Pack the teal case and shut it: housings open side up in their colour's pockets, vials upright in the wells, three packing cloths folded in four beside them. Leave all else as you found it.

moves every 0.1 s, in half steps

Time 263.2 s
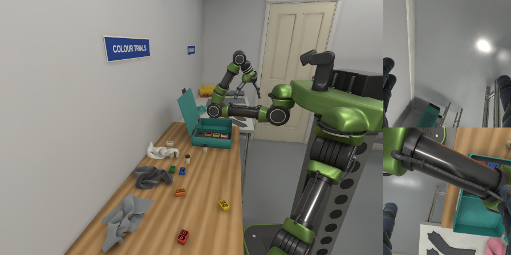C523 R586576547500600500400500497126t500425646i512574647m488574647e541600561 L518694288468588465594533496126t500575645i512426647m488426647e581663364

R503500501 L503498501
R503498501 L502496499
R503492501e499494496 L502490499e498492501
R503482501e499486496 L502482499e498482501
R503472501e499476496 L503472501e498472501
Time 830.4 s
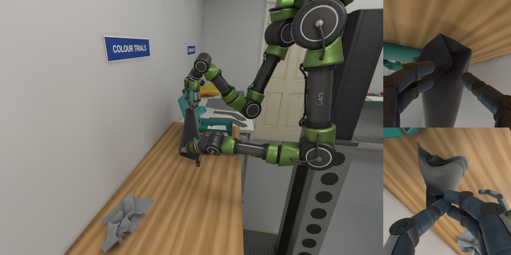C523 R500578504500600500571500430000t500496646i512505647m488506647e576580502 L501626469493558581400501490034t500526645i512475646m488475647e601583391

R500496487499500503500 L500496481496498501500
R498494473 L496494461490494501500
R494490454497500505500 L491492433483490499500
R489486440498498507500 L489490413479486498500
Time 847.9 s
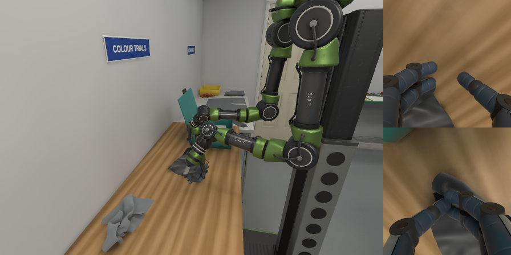C523 R503647521500600500578500437000t500496646i512505647m488506647e603585507 L502644436497600505411500455026t500522646i512479647m488479647e591585394

R488452462500490500500 L494464462516502512500
R486448456500488500500 L491466459519502513500
R483442453500488500500 L489470459519502513500
R482440449499488498500 L487472460519502513500
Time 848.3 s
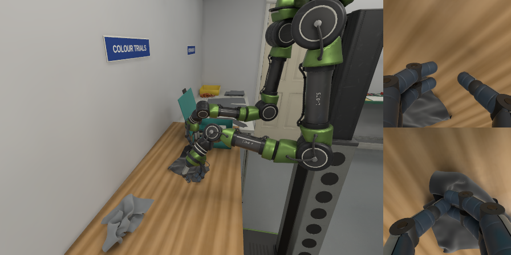C523 R500638514500600501582500443000t500496646i512505647m488506647e601585507 L500638429490598516410498456026t500522646i512479647m488479647e599584391

R482438449499490498500 L488474464517502514500
R482440451500490500500 L486476469517502514500
R482440455500488500500 L488476476518502511500
R483440459498488501500 L487476485518502511500
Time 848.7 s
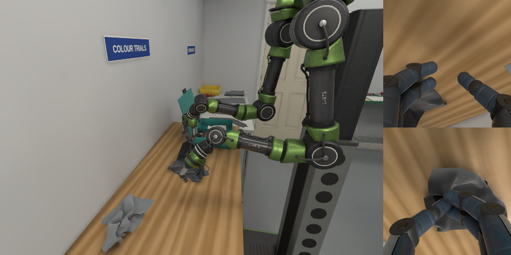C523 R497629506500600501585500447000t500496646i512505647m488506647e597585506 L498635425484596525410497457026t500522646i512479647m488479647e605583392

R482442462498488501500 L487478494518502509500
R480442464498488501500 L487480498518504509500
R481444466500486500500 L486482502517504507500
R479442467500486500500 L486482502519504507500
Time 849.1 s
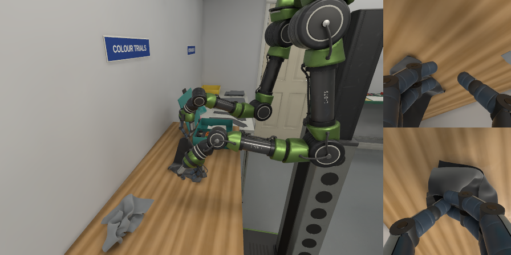C523 R493618499500600500589500455000t500496646i512505646m488506647e592584504 L495631424480591537409497458026t500522646i512479647m488479647e607582394

R481442466499486498500 L487482504519502507500
R479442467499486498500 L485482505519502507500
R480440469500486500500 L485484507517502507500
R480440471500486500500 L485484507517504507500
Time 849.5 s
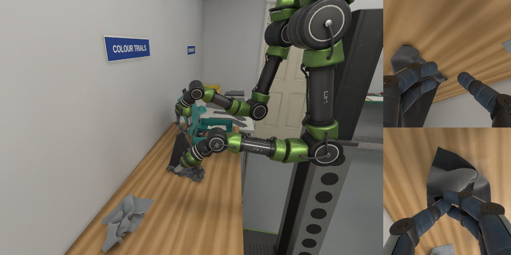C523 R489609495501600500592500461000t500496646i512504646m488506647e585583502 L492628425478586545409498459026t500522646i512479647m488479647e606582396

R480440471500486500500 L486486509516504505500
R481440473500486500500 L486484509518504505500
R479438475498486501500 L488484508518502505500
R482438476498486501500 L490484507519502507500
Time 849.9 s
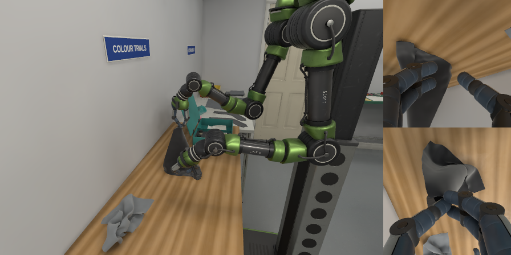C523 R485598489500600500595500470000t500496646i512504646m488506647e578581500 L489626427476580556408500461026t500522646i512479647m488479647e605583397

R483436478499488503500 L490484509517502507500
R485436480500488506500 L490484509514504506500
R488436481498488513500 L491482511512504505500
R488436483497488518500 L494482513510504505500
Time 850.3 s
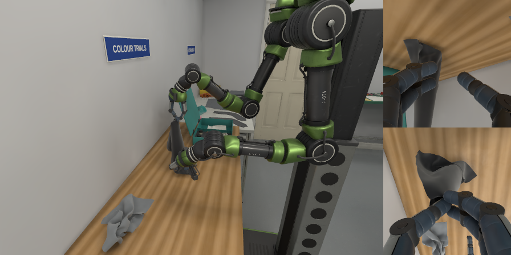C523 R482588486497600500597503476000t500496646i512504646m488506647e572578498 L487623429475574562407500463026t500522646i512479647m488479647e604583398

R489436485498490520500 L494482514509504503500
R489434485498490520500 L494482514509504503500
R489434487496490520500 L492482515509504503500
R489432487496490520500 L493482517508502504500
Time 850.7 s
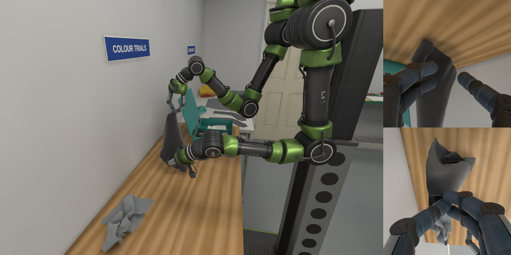C523 R479576483484599497597515483000t500496646i512504646m488506647e571578498 L486620432475570567406500465026t500522646i512479647m488479647e603583398

R490434488496490520500 L495482518508502504500
R492432488498490521500 L496482520509504503500
R493440492498490520500 L497484516508504504500
R496450493497492516500 L498488513507502502500
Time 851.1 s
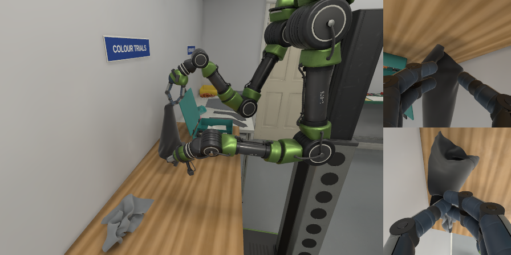C523 R477565481473596495596526488000t500497646i512504646m488506647e569577497 L485617435475566571406500467026t500522646i512479647m488479647e602583398

R497468497 L499490509
R500482500499498504500 L500494506503500501500
hold
hold
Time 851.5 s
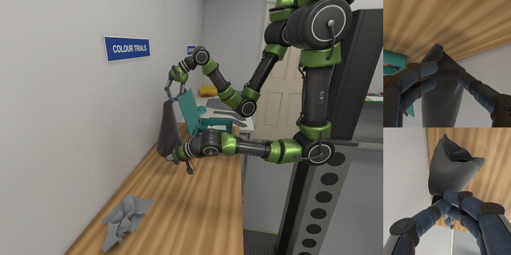C523 R476562481470595494595529489000t500497646i512504647m488506647e568576497 L484616436475565572406500467026t500522646i512479647m488479647e601584398

hold
hold
hold
hold
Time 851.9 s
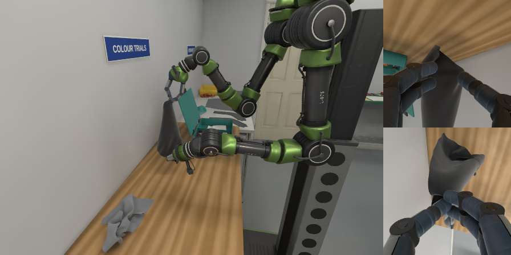C523 R476562481470595494595529489000t500497646i512504647m488506647e568576497 L484616436475565572406500467026t500522646i512479647m488479647e602583398

R504500501
hold
hold
hold
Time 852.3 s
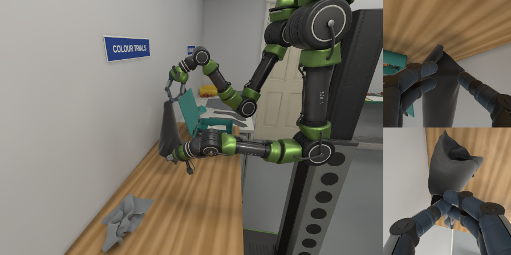C523 R476562481470595494595529489000t500497646i512504647m488506647e568576497 L484616436475565572406500467026t500522646i512479647m488479647e602583398

hold
hold
hold
hold
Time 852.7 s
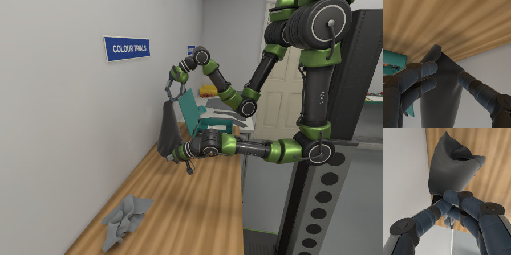C523 R476562481470595494595529489000t500497646i512504647m488506647e568576497 L484616436475565572406500467026t500522646i512479647m488479647e602583398

hold
hold
hold
hold
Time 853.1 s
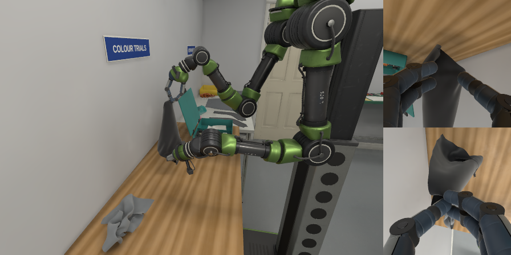C523 R476562481470595494595529489000t500497646i512504647m488506647e568576497 L484616436475565572406500467026t500522646i512479647m488479647e602583398

hold
hold
hold
hold
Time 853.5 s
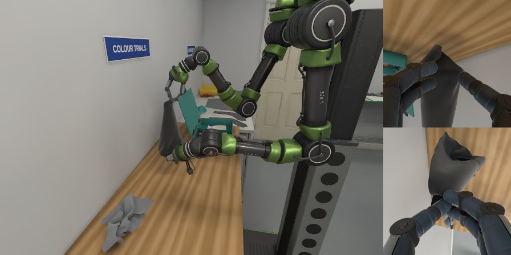C523 R476562481470595494595529489000t500497646i512504647m488506647e568576497 L484616436475565572406500467026t500522646i512479647m488479647e602583398

hold
hold
hold
hold
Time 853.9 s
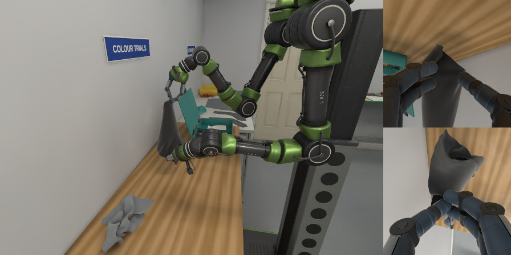C523 R476562481470595494595529489000t500497646i512504647m488506647e568576497 L484616436475565572406500467026t500522646i512479647m488479647e602583398

hold
hold
hold
hold
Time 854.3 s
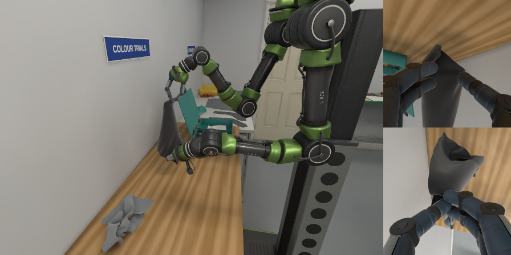C523 R476562481470595494595529489000t500497646i512504647m488506647e568576497 L484616436475565572406500467026t500522646i512479647m488479647e602583398

hold
hold
hold
hold
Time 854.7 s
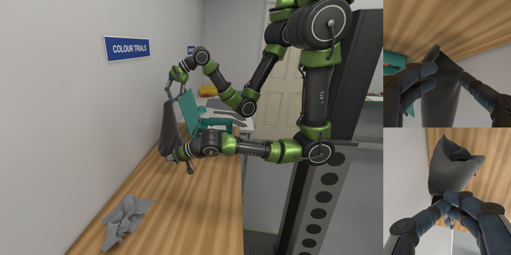C523 R476562481470595494595529489000t500497646i512504647m488506647e568576497 L484616436475565572406500467026t500522646i512479647m488479647e602583398

hold
hold
hold
hold
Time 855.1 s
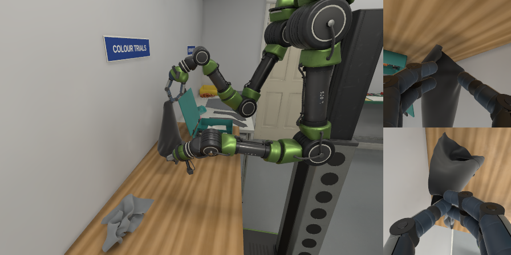C523 R476562481470595494595529489000t500497646i512504647m488506647e568576497 L484616436475565572406500467026t500522646i512479647m488479647e602583398

hold
hold
hold
hold
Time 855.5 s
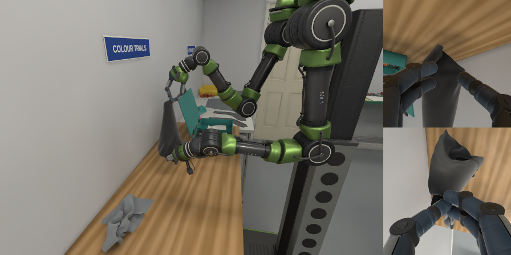C523 R476562481470595494595529489000t500497646i512504647m488506647e568576497 L484616436475565572406500467026t500522646i512479647m488479647e602583398

hold
hold
hold
hold
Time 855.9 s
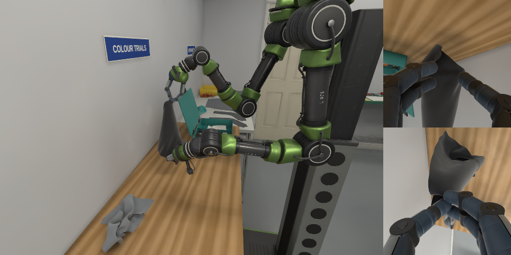C523 R476562481470595494595529489000t500497646i512504647m488506647e568576497 L484616436475565572406500467026t500522646i512479647m488479647e602583398

hold
hold
hold
hold
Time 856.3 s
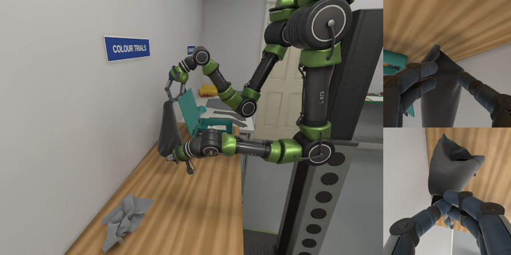C523 R476562481470595494595529489000t500497646i512504647m488506647e568576497 L484616436475565572406500467026t500522646i512479647m488479647e602583398

hold
hold
hold
R494500506 L499498492496500499500
R481500514 L495498485493500498500
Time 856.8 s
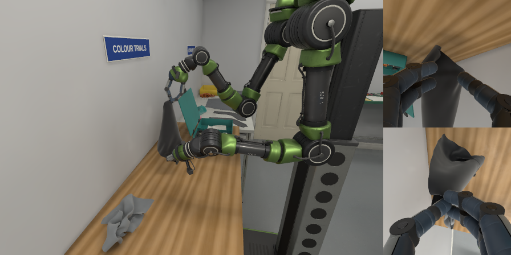C523 R476562481470595494595529489000t500497646i512504647m488506647e568576497 L484616435475565572406500467026t500522646i512479647m488479647e601584398

R470504524501502502500 L488496476486500496500
R462506531 L485496471483500493500
R464510532501502502500 L484496469479500492500
R470512531501502502500 L484496469479500492500
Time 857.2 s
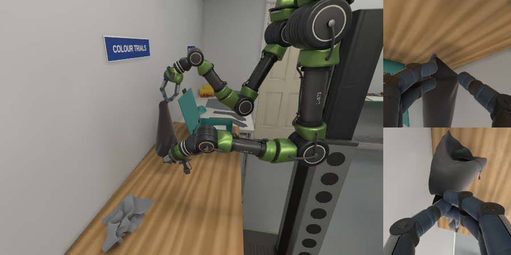C523 R469564486470595495595529488000t500497646i512504647m488506647e565575498 L481616430477573564406500467026t500522646i512479647m488479647e597584399

R479518528502502499500 L483496474479500492500
R487522525501502496500 L483496474479500492500
R491528524502502493500 L483496478479500492500
R494532521501502491500 L483498480479500492500
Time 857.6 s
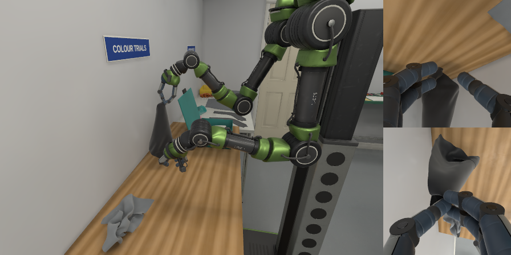C523 R467567490472596496595527487000t500497646i512504647m488506647e564575500 L478616426480581556406500467026t500522646i512479647m488479647e591585399

R499534515503502491500 L488498487479500494500
R503536510503502489500 L493498492482502495500
R512536505503502484500 L499500498486502496500
R523536501502502480500 L502502499489502497500
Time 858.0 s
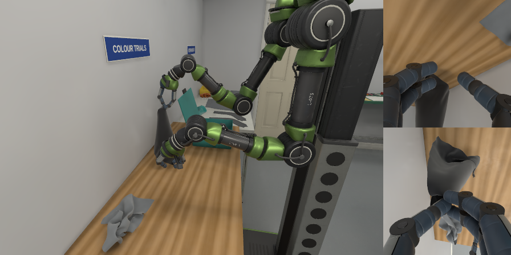C523 R467574492480598498597519486000t500496646i512504646m488506647e564575500 L476616424484587546405500468026t500522646i512479647m488479647e587585399

R537536497502502479500 L503504501491502499500
R544538494503502478500 L503506501491504499500
R548540493503502478500 L503508501491504499500
R550540492503502478500 L503508501491504499500
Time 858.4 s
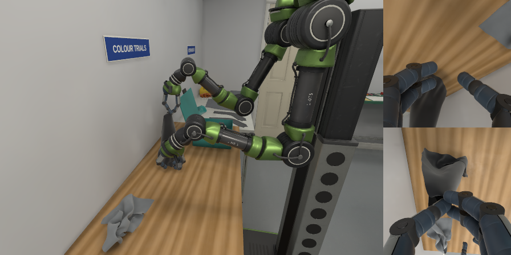C523 R474581491493600499599507485000t500496646i512504646m488506647e566576500 L477618424486590542405499470026t500522646i512479647m488479647e586585399

R548538493501502483500 L501506502
R546538494501500489500 L501506502494502500500
R544538494500500494500 L503504503
R544538494 L504504505494502500500
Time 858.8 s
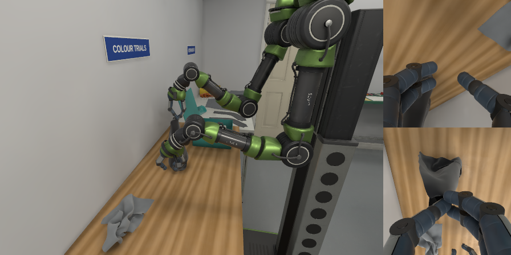C523 R482588490500600500599500485000t500496646i512504646m488506647e571578500 L476619424486591539404498471026t500522646i512479647m488479647e585585399

R544538494 L504504507496502499500
R546538492500502500500 L504504507496502499500
R546538492 L505504509496502499500
R545538490 L503504510496502499500
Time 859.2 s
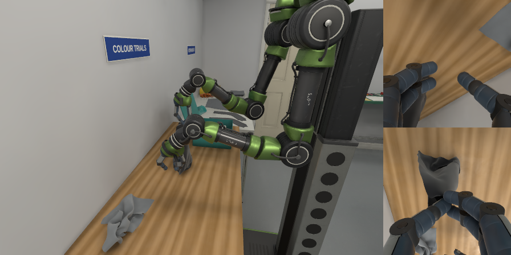C523 R488594488500600500599500484000t500496646i512504646m488506647e580581501 L477620425487592537404498472026t500522646i512479647m488479647e585585399

R546538492 L504502511496502499500
R545538490 L504502513496500499500
R545538490 L504502513496500499500
R545536490 L504502513496502499500
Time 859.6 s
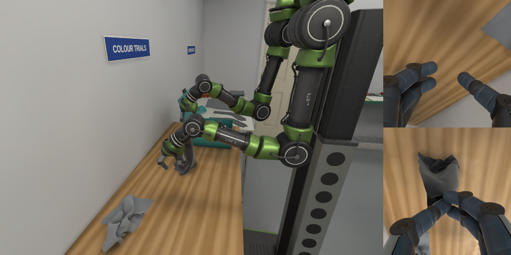C523 R497602486500600500599500484000t500496646i512504646m488506647e589583502 L477621427488593534404498472026t500522646i512479647m488479647e585585399

R539530492500502500500 L504500511496502499500
R531524492 L506500511
R520516496
hold
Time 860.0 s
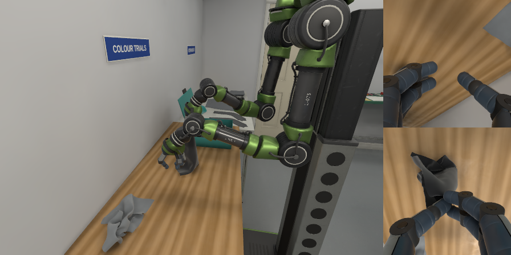C523 R501605485500600500599500483000t500496646i512504646m488506647e595584503 L478621429489594532404498473026t500522646i512479647m488479647e584585399

hold
hold
hold
hold
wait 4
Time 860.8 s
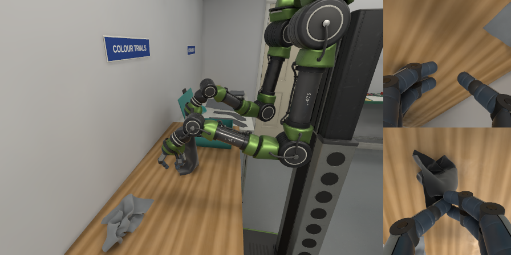C523 R501606485500600500599500483000t500496646i512504646m488506647e595585503 L478621429489594532404498473026t500522646i512479647m488479647e584585399

R510506499 L503500503496502499500t500502500i500498500m500498500
R520516498500502500500 L504500507491502497500
R536528495500504500500 L506500511484504495500
R546538494500506500500 L507502517481506493500
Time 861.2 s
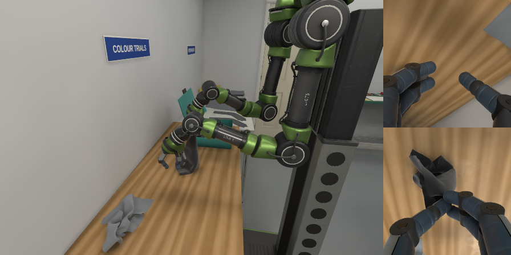C523 R505609485500600500598500482000t500496646i512504646m488506647e598585504 L478621430491596527403498475030t500524646i512478647m488477647e583585399

R552544492500506500500 L510502518479508494500
R552548492500506500500 L510504520477508495500
R552548492500506500500 L510504520477508493500
R552548492500506500500 L510504520477506493500
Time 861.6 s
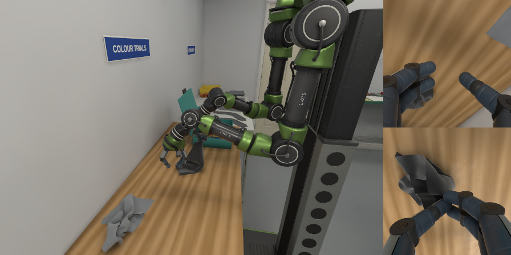C523 R514617483500600500598500478000t500496646i512504646m488505647e608585507 L480622433496599514402499480030t500524646i512477647m488477647e580585400

R553548494500506500500 L512504519477506493500
R553548494500506500500 L512504519477506495500
R554548493500506500500 L514506519482508495500
R554546491500508500500 L514506519488508495500
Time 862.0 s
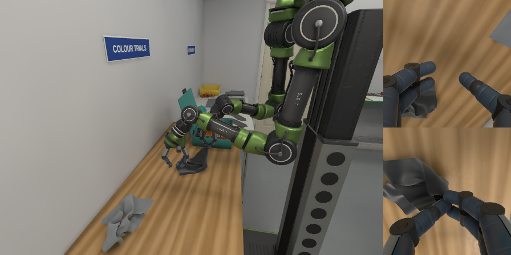C523 R522626482500600500597500475000t500496646i512504646m488505647e617585511 L482623436499600502401500484030t500524646i512477647m488477647e577585402

R554548491500508500500 L516506518493508498500
R552548492498508501500 L516504518497508499500
R552548492499508498500 L516506518500508500500
R552548492499510498500 L517506520500508500500
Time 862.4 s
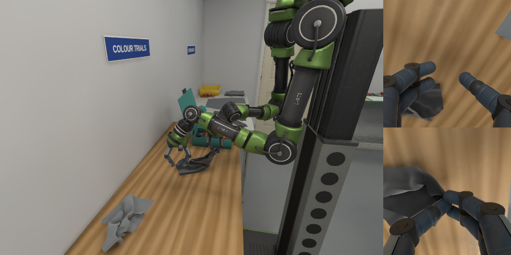C523 R531634481500600500595500470000t500496646i512505646m488505647e623583515 L484624439500600500401500488030t500524646i512477647m488477647e577585402

R552548492500510500500 L519506519500506500500
R554546493500508500500 L519508519500508500500
R554544493500508500500 L519508519500508500500
R557542494500508500500 L519508519500510500500
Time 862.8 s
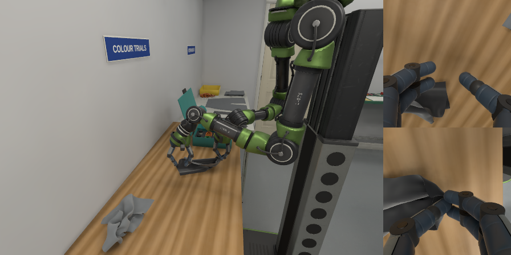C523 R540642479500600500594500465000t500496646i512505646m488505647e628582520 L487626442500600499400500493030t500524646i512477647m488477647e578585402

R558540492 L519510521500512500500
R559538494500506500500 L519510521502512499500
R551530494 L516510518502510499500
R541522495 L513508515500508500500
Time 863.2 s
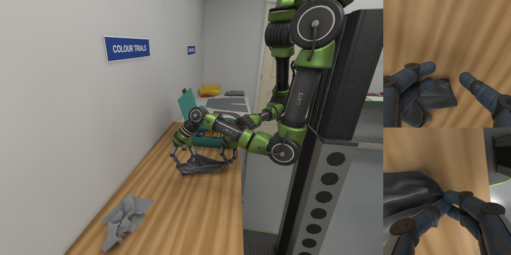C523 R549648478499600500593501462000t500496646i512505646m488505647e630580526 L490628446500600500400500500030t500524646i512477647m488477647e580585401

R524512497497502499500 L509506510500506500500
hold
L504500499
R502500499500500500500
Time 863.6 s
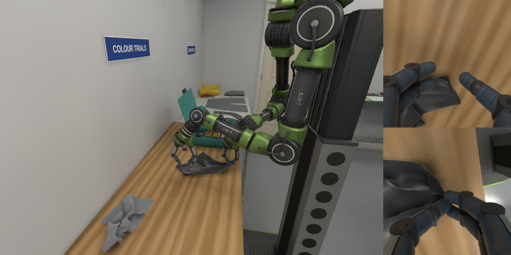C523 R551649478500600499592500462000t500496646i512505646m488505647e631580528 L490628447500600500400500502030t500524646i512477647m488477647e580585401

hold
L502498499
Lt500499500i500501500m500501500
L504502505t500497499i500502499m500502499
L505508515500502500500t500493498i500505499m500505499
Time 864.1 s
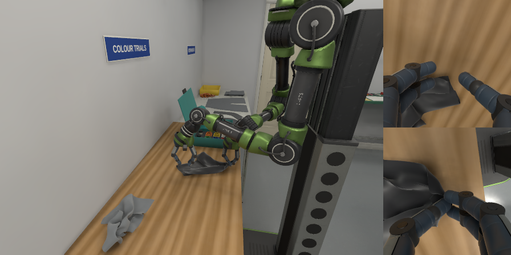C523 R551649478500600499592500462000t500496646i512505646m488505647e631580528 L491628447500600500400500502029t500523646i512478646m488478647e580585401

L507516529500506500500t500497499i500502499m500502499
L509524541501510502500t500496499i500503500m500503500
L510530551501512502500t500503501i500499501m500499501
L511532555501512502500
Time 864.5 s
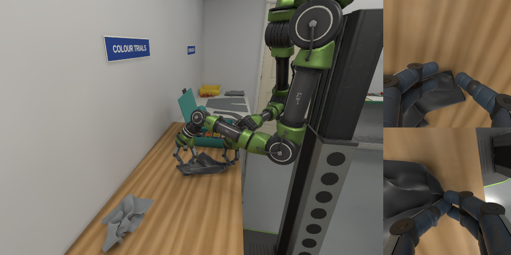C523 R551649478500600500592500462000t500496646i512505646m488505647e631580528 L492633454500600500400500507023t500520645i512480646m488480646e579585402

L512534557502512499500
L513534555502512499500i500499500
L511538553502512499500
L509540549500512500500
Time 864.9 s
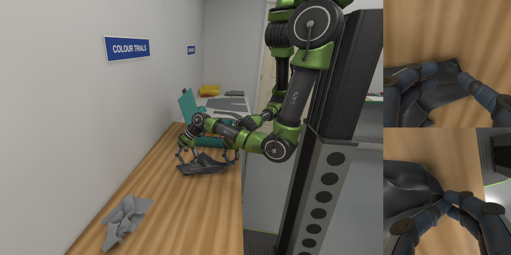C523 R551649478500600500592500462000t500496646i512505646m488505647e631580528 L493638463500600500401500513026t500522645i512479647m488479647e577585405

L509544548500512500500
L510546543500510500500
L508544539503510501500
L505536530503508501500
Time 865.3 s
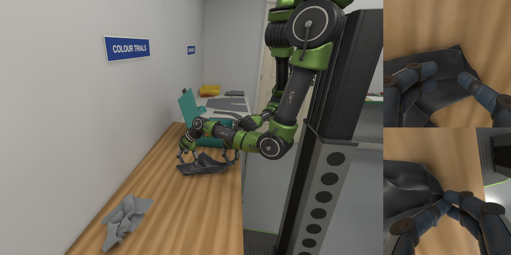C523 R551649478500600499592500462000t500496646i512505646m488505647e631580528 L494646471500600500402500520026t500522645i512479647m488479647e574584408

L506524519
hold
hold
hold
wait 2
